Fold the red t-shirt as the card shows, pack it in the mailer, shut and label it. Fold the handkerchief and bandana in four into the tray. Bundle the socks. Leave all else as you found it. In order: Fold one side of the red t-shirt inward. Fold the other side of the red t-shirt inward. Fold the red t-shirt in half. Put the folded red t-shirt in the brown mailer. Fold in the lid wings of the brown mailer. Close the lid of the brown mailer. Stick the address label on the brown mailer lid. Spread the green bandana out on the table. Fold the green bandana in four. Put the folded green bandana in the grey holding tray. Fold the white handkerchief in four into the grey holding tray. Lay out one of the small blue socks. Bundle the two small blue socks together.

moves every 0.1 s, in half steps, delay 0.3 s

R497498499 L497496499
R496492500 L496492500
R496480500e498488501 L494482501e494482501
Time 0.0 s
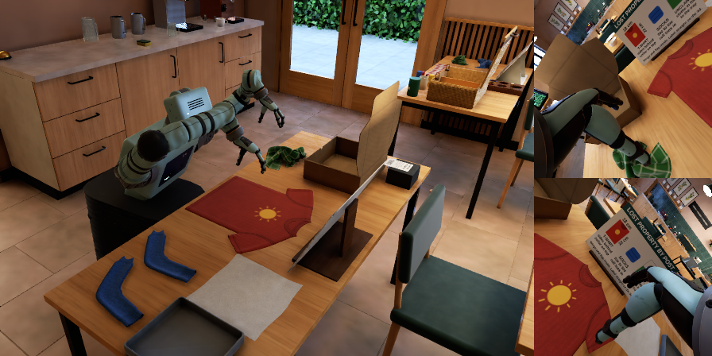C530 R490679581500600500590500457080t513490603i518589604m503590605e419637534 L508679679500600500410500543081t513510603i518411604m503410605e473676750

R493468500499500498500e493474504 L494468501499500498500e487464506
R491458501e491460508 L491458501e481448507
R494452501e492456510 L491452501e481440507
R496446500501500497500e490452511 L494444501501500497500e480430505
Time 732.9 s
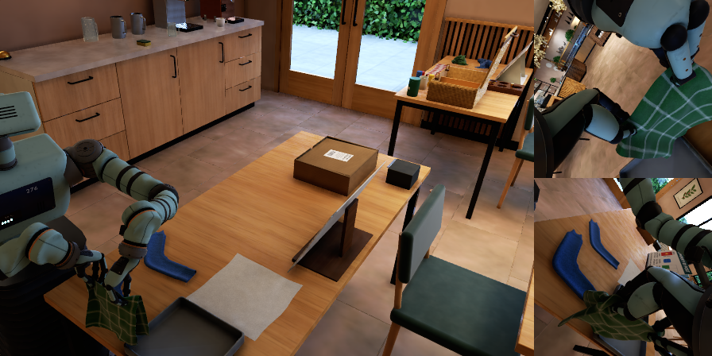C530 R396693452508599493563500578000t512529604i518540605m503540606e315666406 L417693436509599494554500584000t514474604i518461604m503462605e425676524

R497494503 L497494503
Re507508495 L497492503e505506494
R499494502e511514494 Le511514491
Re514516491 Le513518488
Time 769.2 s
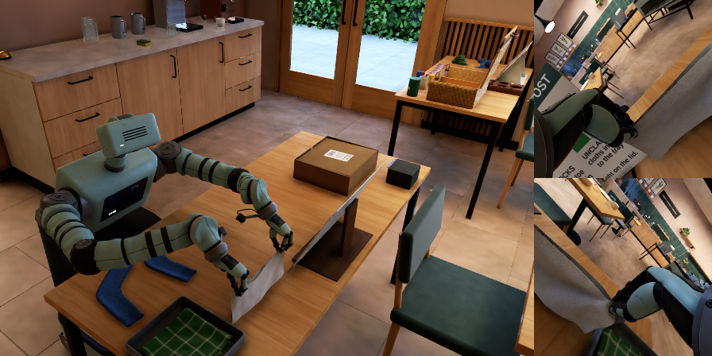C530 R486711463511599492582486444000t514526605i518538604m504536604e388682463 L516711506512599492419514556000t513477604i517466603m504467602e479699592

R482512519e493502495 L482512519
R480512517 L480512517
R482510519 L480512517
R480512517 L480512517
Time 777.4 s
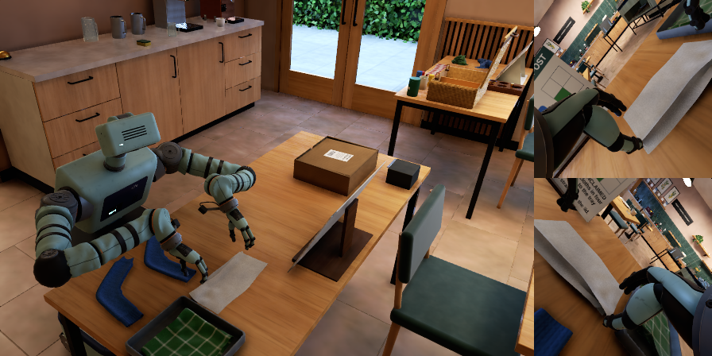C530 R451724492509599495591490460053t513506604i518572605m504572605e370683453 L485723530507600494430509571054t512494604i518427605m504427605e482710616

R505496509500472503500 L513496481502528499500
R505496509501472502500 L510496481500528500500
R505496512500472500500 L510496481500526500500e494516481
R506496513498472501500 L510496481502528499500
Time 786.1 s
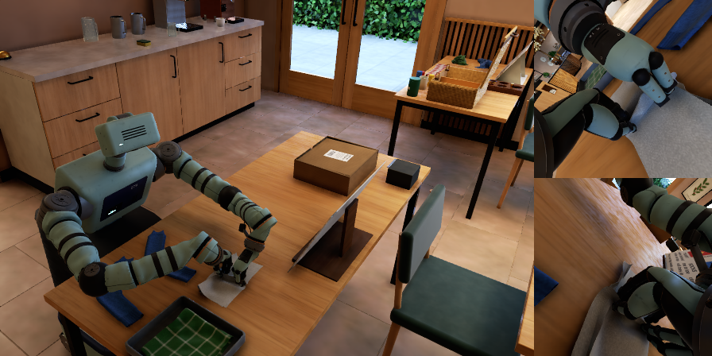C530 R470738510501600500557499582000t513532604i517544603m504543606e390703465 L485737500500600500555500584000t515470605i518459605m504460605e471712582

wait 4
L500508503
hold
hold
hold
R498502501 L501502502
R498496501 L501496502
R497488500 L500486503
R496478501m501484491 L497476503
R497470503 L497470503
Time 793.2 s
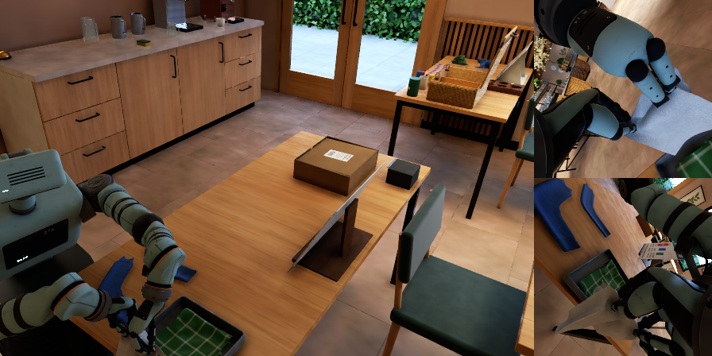C530 R424700421516598488557500583000t513531604i517544603m503542607e338682406 L439700410516598489554501584000t515470605i518459605m504460605e420683496

hold
hold
hold
hold
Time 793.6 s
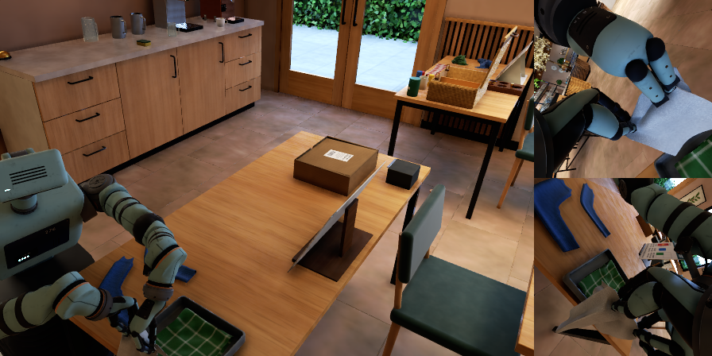C530 R424700421516598488557500583000t513531604i517544603m503542607e338682406 L439700409517598489554501584000t515470605i518459605m504460605e420683496

hold
hold
hold
hold
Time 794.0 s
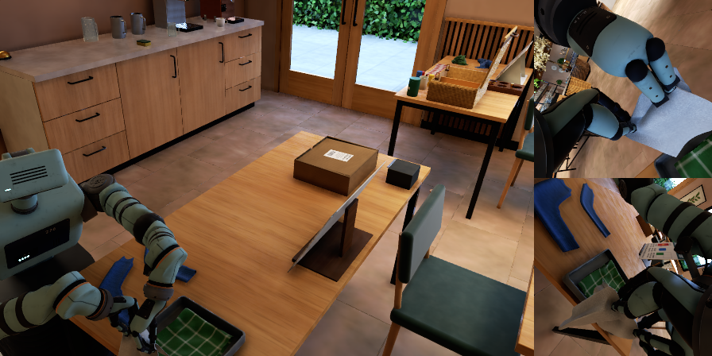C530 R424700421516598488556500583000t513531604i517544603m503542607e338682406 L439700410516598489554501584000t515470605i518459605m504460605e420683496

hold
hold
hold
hold
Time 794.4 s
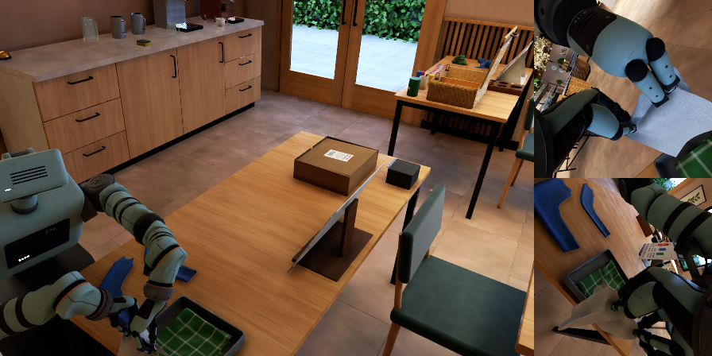C530 R424700421516598488556500583000t513531604i517544603m503542607e338682406 L439700410516598489554501584000t515470605i518459605m504460605e420683496

hold
hold
hold
hold
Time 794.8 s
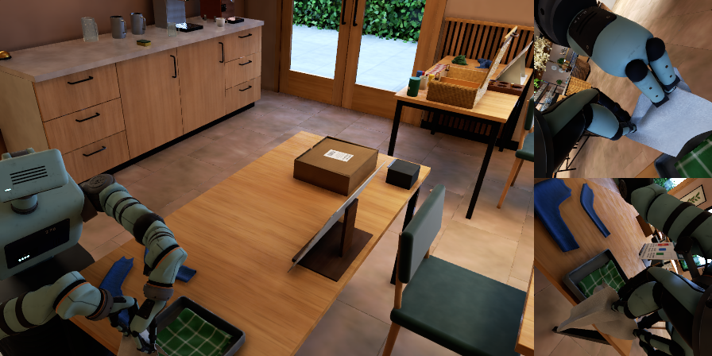C530 R424700421516598488556500583000t513531604i517544603m503542607e338682406 L439700410516598489554501584000t515470605i518459605m504460605e420683496

hold
L496498505
R493500499 L492500503
R489502498 L489502501
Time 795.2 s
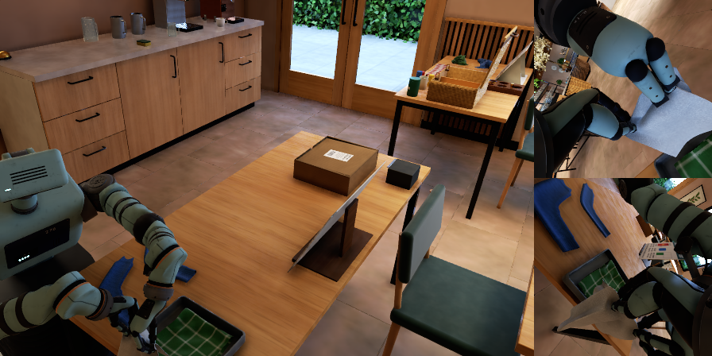C530 R424700421516598488556500583000t513531604i517544603m503542607e338682406 L439700410516598489554501584000t515470605i518459605m504460605e420683496

R483504496 L484506497
R480508493t505535480 L480510496
R478512492 L477514496
R480514493 L477516493
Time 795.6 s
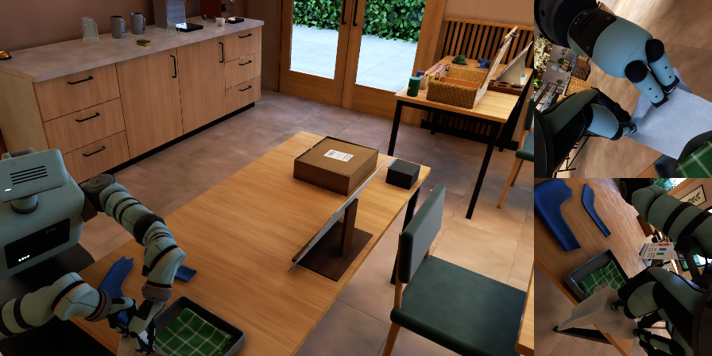C530 R423701421516598488556500583000t513531604i517544603m503542607e336683405 L437701409517598489554501584000t515470605i518459605m504460605e420684495

R481516491 L478516494498500499500
R482516493498500499500 L480518496
R484518494 L484520497
R486518495 L487520497
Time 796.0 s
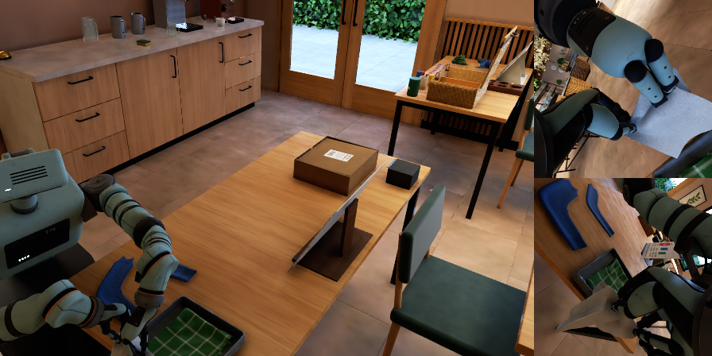C530 R419705418517598488557500582000t513531604i517544603m503542607e332686402 L433704407517598489554501584000t515470605i518459605m504460605e419687495

R488522495 L487524497
R488524495 L489526498
R491524498 L490524499
R494522500 L494524500
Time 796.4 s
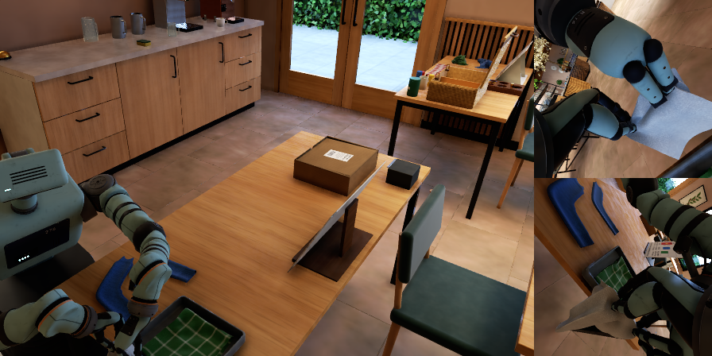C530 R416710416517598488557500582000t513531604i517544603m503542607e328689399 L430710405517598488554501584000t515470605i518459605m504460605e419691495

R500524506 L502522507
R508522512 L508520515
R513514519 L514516520
R516508522 L514508523
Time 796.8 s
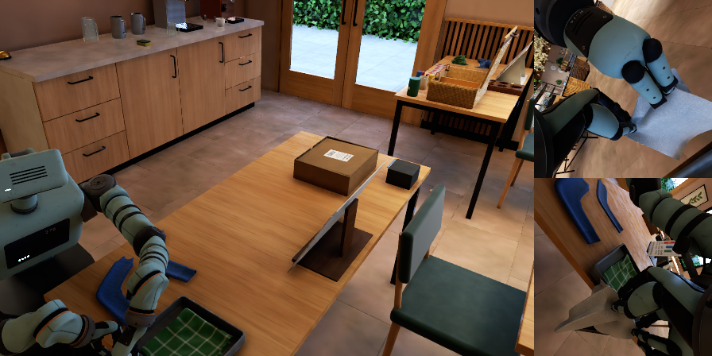C530 R415716415517598488557501582000t513531604i517544603m503542607e327693399 L429716404517598488554501584000t515470605i518459605m504460605e419695495

R516502522 L514502523
R516498522 L517500523
R517496523 L519498524
R519496524 L517496526
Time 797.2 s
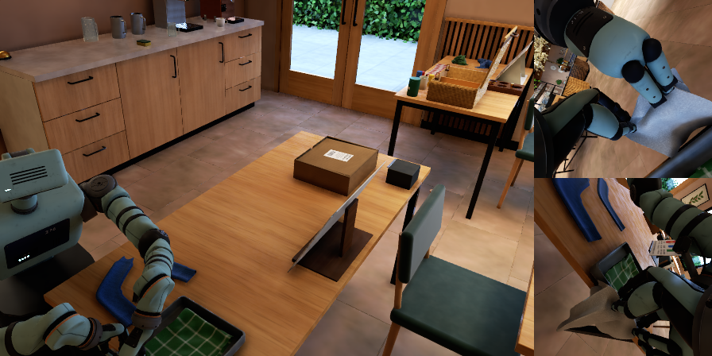C530 R418720419517598488557501582000t513531604i517544603m503542607e330695401 L432719408517598488554501584000t515470605i518459605m504460605e422699499

R519496524 L517498526
R517498526 L517498526
R516498524 L517498526
R516498524 L519498524
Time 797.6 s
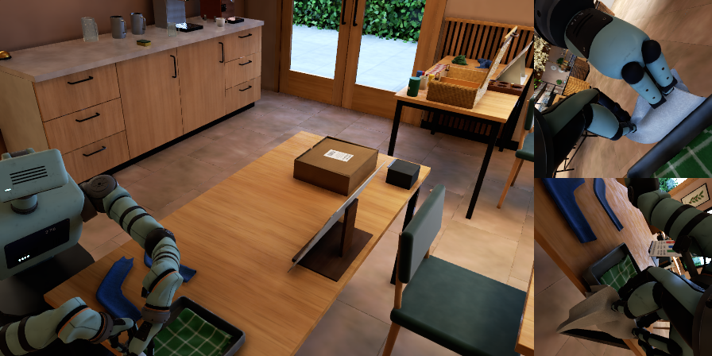C530 R422720424517598488557501582000t513531604i517544603m503542607e334694403 L436720413517598488554501584000t515470605i518459605m504460605e426701503

R516498524 L517498523
R516498524500500500500 L516500524499500502500
R516500524499500502500 L516502524
R516502524496502502500 L517502526497500503500
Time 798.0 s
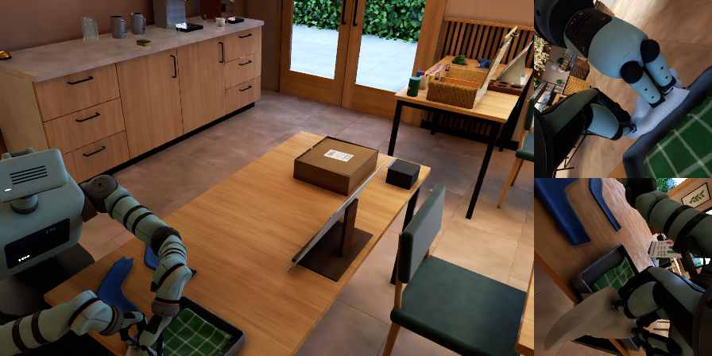C530 R427720430517598488557501582000t513531604i517544603m503542607e338694407 L441720418517598488554501584000t515470605i518459605m504460605e429703507

R516502524496502502500 L516500524496500502500
R516502524496500502500 L516502524496502502500
R514502523 L517504523497502503500
R516504522497502500500 L517504523497500503500
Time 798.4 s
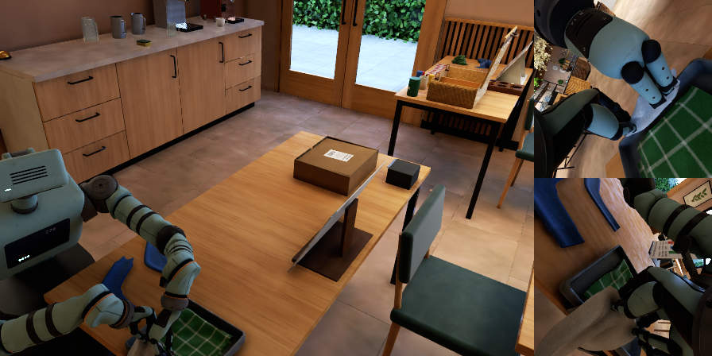C530 R430721434515598486557503582000t513531604i517544603m503542607e343693410 L445721423516598486554503584000t515470605i518459605m504460605e432706512

R516504522496502502500 L514504523496500502500
R514504523 L514506523
R514506523497500500500 L517506523499502502500
R514506523496500502500 L516506522497502503500
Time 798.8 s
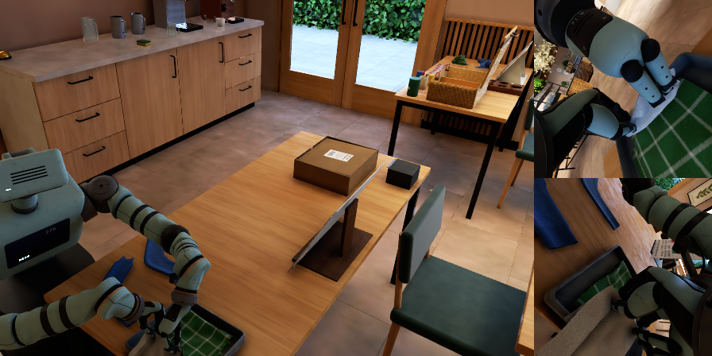C530 R435723439514598484557506582000t513531604i517544603m503542607e348693415 L449722428514598483554507584000t515470605i518459605m504460605e434708517

R516506522 L514508520
R514506520497502500500 L516508522497500500500
R513508522496502502500 L514508523496500502500
R512508523 L513508522497500503500
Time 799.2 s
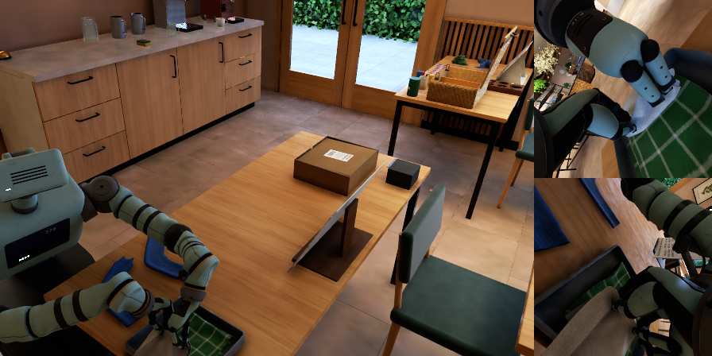C530 R439725444512597481557509581000t513531604i517544603m503542607e352692420 L452725432512597481555509583000t515470605i518459605m504460605e435710521

R512508523496502502500 L513510522497502503500
R510508522495502503500 L513508522495502503500
R510508522495500503500 L512510523495502503500
R510510522496500502500 L512508523496502502500
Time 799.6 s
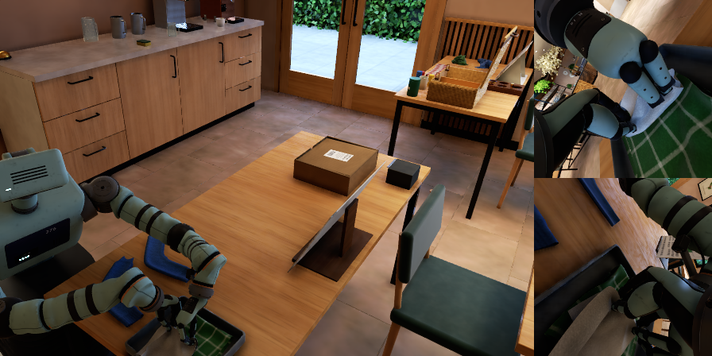C530 R442727448510597479558511581000t513531604i517544603m503542607e356692426 L456727437510597479555512583000t515470605i518459605m504460605e436713525

R510508519496502502500 L511508520496500502500
R508504518 L510506516m501511493
R505502515 L507504514
R502500510497500500500 L504500511
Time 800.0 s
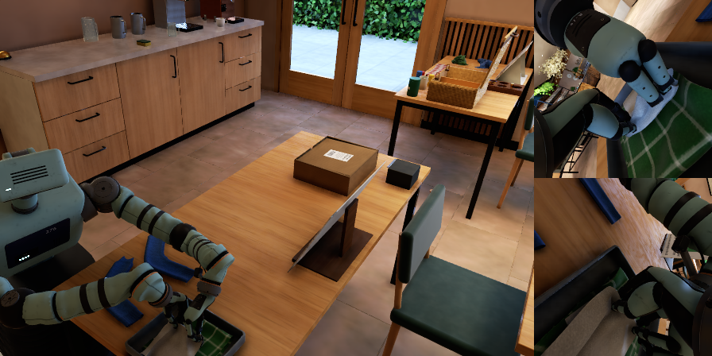C530 R445730453508597476558516580000t513531604i517544603m503542607e359692433 L459730442508596475556516581000t515470605i518459605m504460605e437716530

R499498507 L500498506500500500500
hold
hold
hold
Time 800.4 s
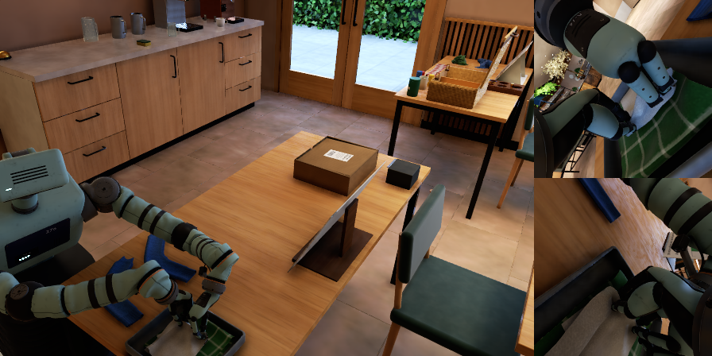C530 R447731456507596474558518579000t513531604i517544603m503542607e361691436 L461731445507596474556518581000t515470605i518459605m503461604e437717531

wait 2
L497496497
L495496496
L496496499
hold
